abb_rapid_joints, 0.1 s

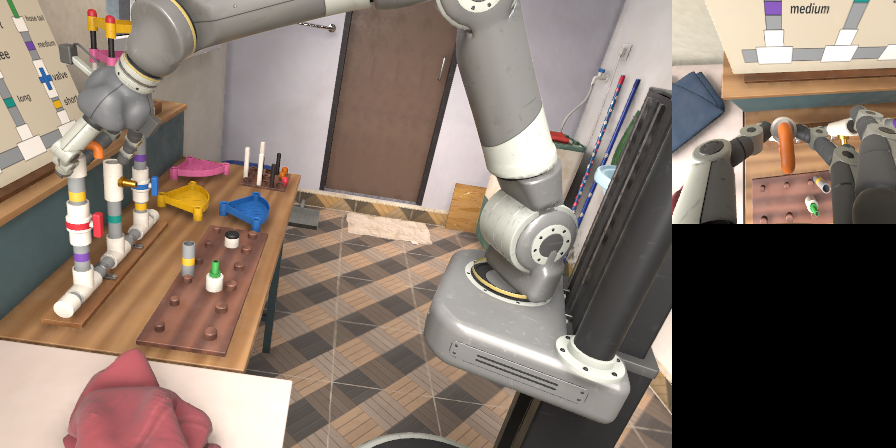R joints -37 26 -18 88 -8 39 88, 742 262 258, 56 11 -82, 24 -97 3, 26, tips 0 -27 175, 30 95 176, 0 22 177, -30 95 176. Torso joints 647. Base. Camera 122 792 544, 29 -86 -42, -91 -38 15
MoveAbsJ [-37.4,25.6,-18.4,87.9,-8.4,38.6,87.9], vmax, fine, tool0;
g_MoveTo 25.5;
Set_thumb [0.0,-26.8,174.7];
Set_index [30.3,95.0,176.4];
Set_middle [0.0,22.1,176.9];
Set_ring [-30.3,95.0,176.5];
Set_torso [646.7];
Set_base [0.0,0.0,0.0];

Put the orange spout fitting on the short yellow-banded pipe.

MoveAbsJ [-37.4,26.2,-18.3,88.2,-8.1,37.8,88.1], vmax, fine, tool0;
g_MoveTo 11.0;
Set_thumb [0.0,-1.1,164.3];
Set_index [30.3,95.3,176.4];
Set_middle [0.0,-17.0,157.3];
Set_ring [-30.3,95.3,176.4];
Set_base [-0.1,0.0,0.0];
